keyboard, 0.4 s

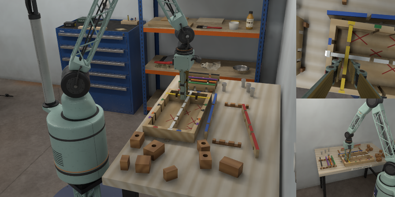R 166 785 1655, 1 100 1, -34 2 -94, 24. Base. Camera 1682, -2 44 90, 100 4 0

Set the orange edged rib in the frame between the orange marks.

> d8 r41 w13 q5
